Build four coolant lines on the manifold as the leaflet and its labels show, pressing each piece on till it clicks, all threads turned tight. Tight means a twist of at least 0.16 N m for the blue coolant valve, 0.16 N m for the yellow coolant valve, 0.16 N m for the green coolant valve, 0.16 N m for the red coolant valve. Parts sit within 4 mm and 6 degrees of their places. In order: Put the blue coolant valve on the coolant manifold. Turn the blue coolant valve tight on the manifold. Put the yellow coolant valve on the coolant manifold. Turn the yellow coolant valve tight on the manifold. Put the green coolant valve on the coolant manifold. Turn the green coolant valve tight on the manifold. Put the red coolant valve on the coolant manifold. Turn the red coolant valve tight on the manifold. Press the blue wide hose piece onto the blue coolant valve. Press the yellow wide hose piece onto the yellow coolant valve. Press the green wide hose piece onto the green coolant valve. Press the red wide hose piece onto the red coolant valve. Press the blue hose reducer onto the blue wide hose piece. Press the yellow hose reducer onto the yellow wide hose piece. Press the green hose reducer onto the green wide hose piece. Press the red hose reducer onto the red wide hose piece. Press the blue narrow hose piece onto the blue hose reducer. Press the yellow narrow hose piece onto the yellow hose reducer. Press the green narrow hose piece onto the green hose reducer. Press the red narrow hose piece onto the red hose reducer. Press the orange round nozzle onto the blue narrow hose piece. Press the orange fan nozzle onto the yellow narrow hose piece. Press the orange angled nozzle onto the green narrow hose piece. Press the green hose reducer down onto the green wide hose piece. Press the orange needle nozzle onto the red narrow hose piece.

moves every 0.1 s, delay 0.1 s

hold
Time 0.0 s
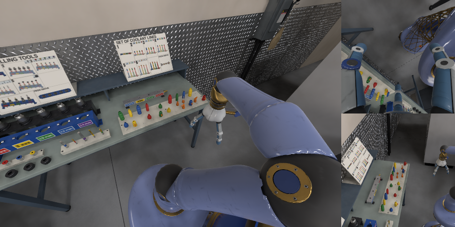C547 R548624338500600500436500423142t500418647i571541647m429541647e545547258

Re495497501
Re489493502
hold
hold
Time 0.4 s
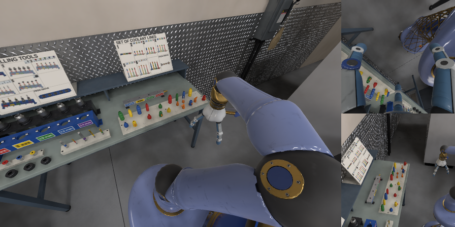C547 R548624338500600500436500423142t500418647i571541647m429541647e543546258

hold
B501499499
B506495493
B514487482
B524477469
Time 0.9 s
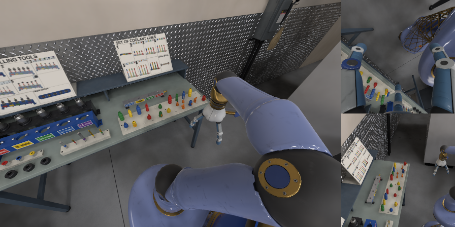C547 R548624339500600500436500423142t500418647i571541647m429541647e542545259

B532469458
B539462449
B544457442
B547454439
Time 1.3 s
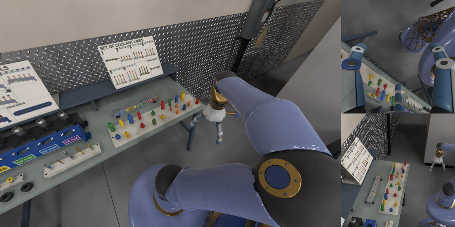C547 R548624339500600500436500423142t500418647i571541647m429541647e542545259

B546454439
B545455440
B541460446
B536466454
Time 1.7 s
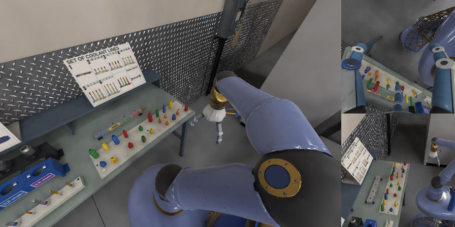C547 R548625338500600500436500423142t500418647i571541647m429541647e542545258

B527474465
B519483476
B509492489
hold
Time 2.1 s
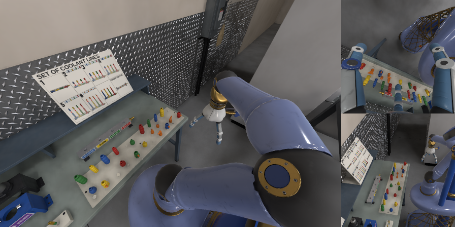C547 R548625338500600500436500423142t500418647i571541647m429541647e542545258

hold
hold
hold
hold
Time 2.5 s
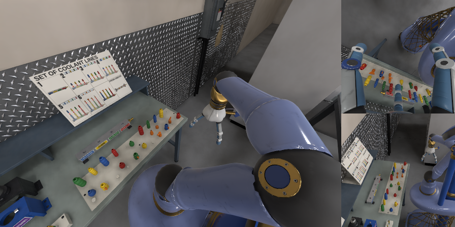C547 R548624338500600500436500423142t500418647i571541647m429541647e542545258

hold
hold
R494504504500502500500t500502500i498499500m502499500
R487508510500504500500t500508500i493496500m507496500
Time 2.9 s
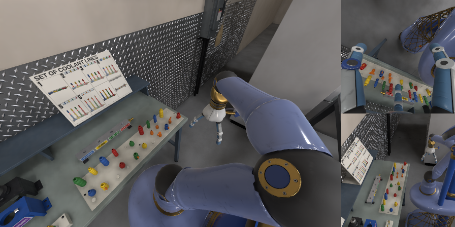C547 R548624338500600500436500423142t500418647i571541647m429541647e542545258

R475516519500508500500t500512500i490494500m510494500
R466522527500511500500t500511500i491495500m509495500
R458527532500512500500t500508500i491495500m509495500
R454530534500512500500t500506500i491495500m509495500e460484554
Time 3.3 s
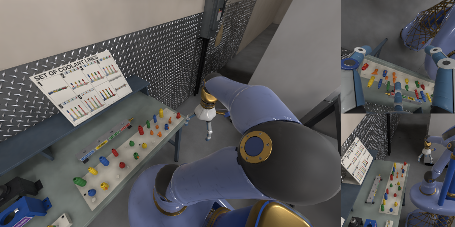C547 R539631345500600499429500430124t500430647i561535647m439535647e537541268

R457528532501511500500t500505500i491495500m509495500e472492548
R462524530502510500500t500505500i491495500m509495500e502504540
R463524530502510501500t500507500i491495500m509495500e520512541
R459528533501511501500t500508500i491494500m509494500
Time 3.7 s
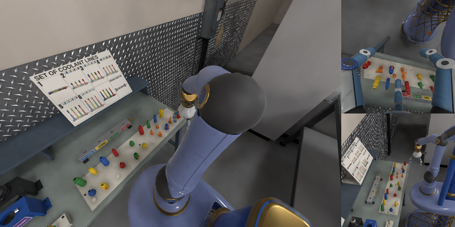C547 R522642358501600499418500442103t500437647i550529647m450529647e529538288

R455530535501512500500t500508500i490494500m510494500
R456529534501513500500t500508500i490494500m510494500
R463524528501512500500t500508500i490494500m510494500
R473517520501508500500t500508500i489494500m511494500
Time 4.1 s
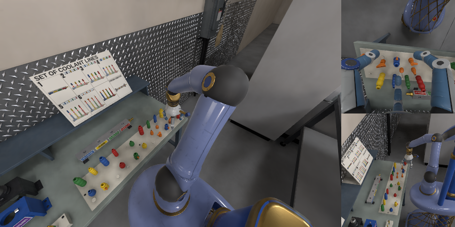C547 R504654372500600499410500457079t500447647i539522647m461522647e533546310

R483511512501505500500t500510500i489494500m511494500
R493505505t500512499i495497499m505497499
Rt500512499i496498499m504497499
Rt500507499i497498499m503498499
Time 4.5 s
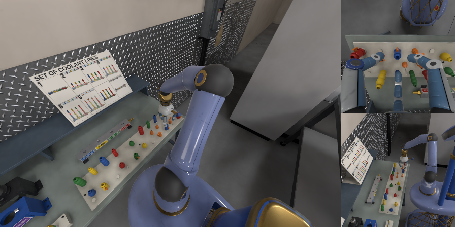C547 R496659377500600499406500465053t500459647i527516647m473516647e532550320

Rt500508498i486492495m514492495
Rt500502500i499499500m501500500
Rt500503501
Rt500501500i501500501m499500501
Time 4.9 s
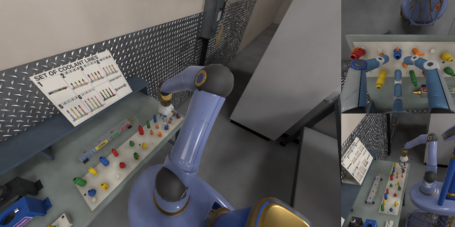C547 R496659377500600500406500465034t500469645i519511644m481511644e532550320

Rt500512496i486492494m514492494
R499502501t500501501i502501501m498501501
R499508502i506504502
R498518503t500498502i506504503m494503503
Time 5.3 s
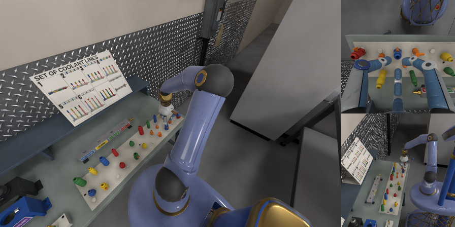C547 R496659378500600500406500465024t500476644i516509643m484509643e532550320

R498528503i498499500m502499500
R499531502t500508497i488493496m511494496
R500525500t500503500i498499500m502499500
R500515500501501500500t500503501i498499502m502499502e505509508
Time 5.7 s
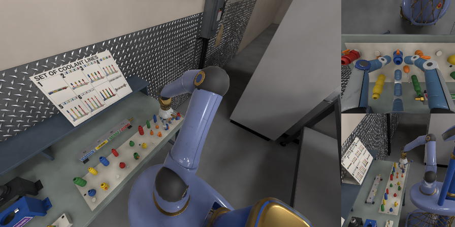C547 R496669379500600499407500464030t500475646i519511645m481511645e533555327

R499507500t500502501i503502502m500500502
Rt500504501i502501501m502499501
Rt500503499i496498498m504498498
Rt500512495i483490492m515491492
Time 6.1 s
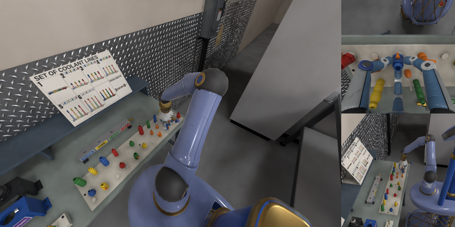C547 R495673379500600500406500465025t500479647i518511646m483510647e534558329

Rt500518491i475486486m523487486
Rt500516492i479488488m520489488
Rt500515493i481489490m518490490
Rt500513494i483490491m516492491
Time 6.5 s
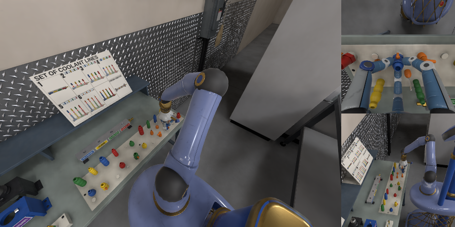C547 R495673379500600500406500465019t500481646i516509646m486507645e534558329

R500497500t500510496i486492493m513494494
R500491500i487492493m512494494
R500480500t500509496
R500466499i488492494m511494495
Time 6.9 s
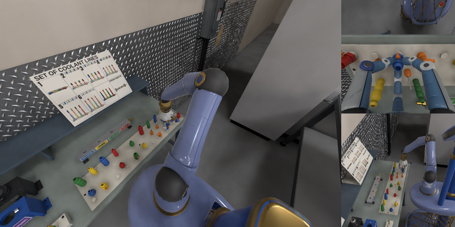C547 R496672379500600500406500465020t500481646i516509646m485508646e534557328

R495456497
R480454492t500511495i486491493m513493493e487480477
R464460487i485491492m514492492e479482483
R450473483e475487492
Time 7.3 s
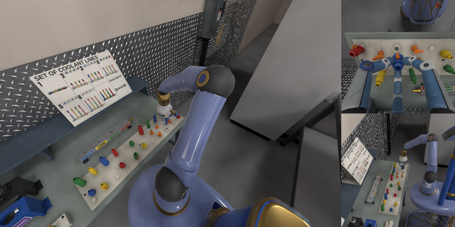C547 R492655377500600501406500465020t500481646i516509646m485508646e532550319

R443485480m513493493e474492501
R440494479e473497507
R440499478e473501511
R440502478e472504514
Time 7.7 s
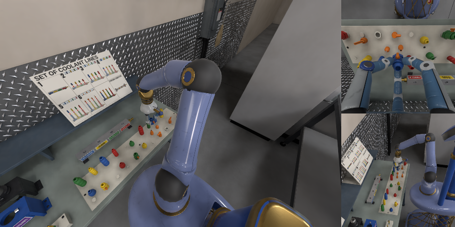C547 R470648369501600501406501465020t500481646i516509646m486508646e521546318

R440503478e470505516
R441504479e469507516
R440504478e466510516
R441504478e464512515
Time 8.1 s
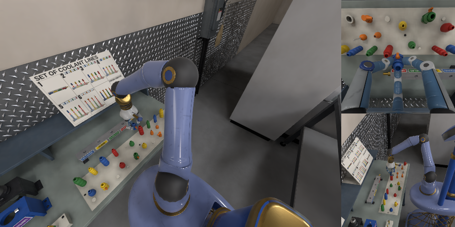C547 R445649360501600500406501465020t500481646i516509646m486508646e508548325

R441504478e462513514
R440504478e459515513
R440504478e461521516
R441504479e461526517
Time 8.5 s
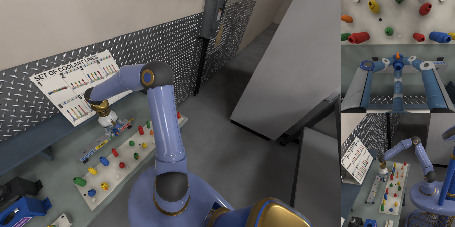C547 R421651351501600500406501465020t500481646i516509646m486508646e492554331

R441504479e459531515
R441503479i486490492m512493494e457534512
R443503479e455533505
R448503482e457530499
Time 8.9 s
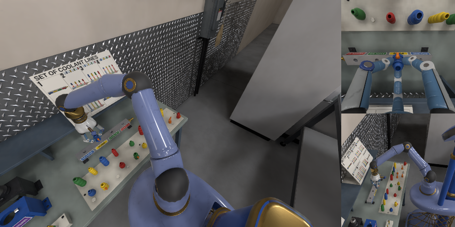C547 R396652341501600500406501465020t500481646i516509646m486508646e474566337

R456503484e463528497
R468502489500501501500e474523497
R481502495e485516499
R492500498
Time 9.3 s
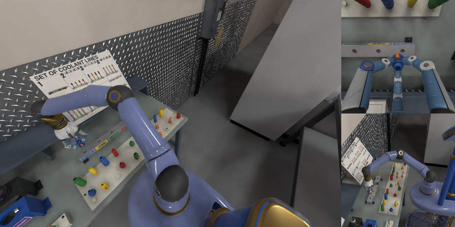C547 R378654334501600500406501465020t500481646i516509646m486508646e458578336

hold
hold
hold
hold
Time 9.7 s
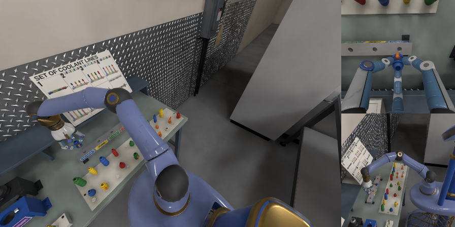C547 R375654334500600500406500466020t500481646i516509646m486508646e457580336

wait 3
R500499501
hold
hold
R500506498500501500500
R499514497499502500500
R499523496499503499500e496515506
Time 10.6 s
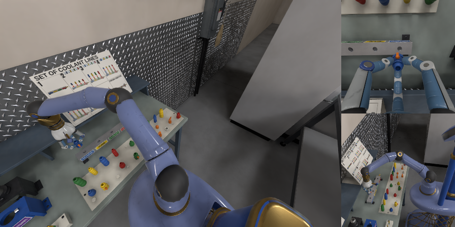C547 R375654334500600500406500466020t500481646i516509646m486508646e457580336

R500528496e496519508
R500524498e497515506
R500517499
R500511500
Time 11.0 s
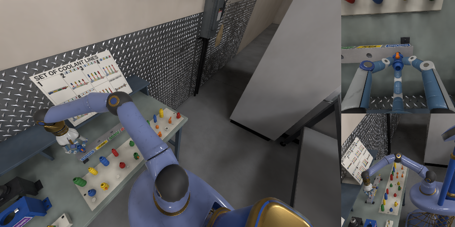C547 R375664332501600499405501469020t500481646i516509646m486508646e455586339

R500508500t500510495m511493494
hold
R500502501
Rt500512495i483490491m511493494
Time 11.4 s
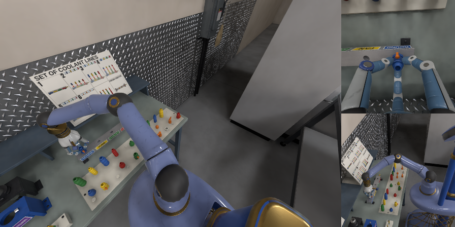C547 R375668332501600499405501469020t500480646i517508646m486507645e455588339

Rt500513494i482489490m513492493
R500501501500502500500t500514494i481489489m514491492
R500501501500512500500
R500501501500525500500
R501501501500540500500e501497500
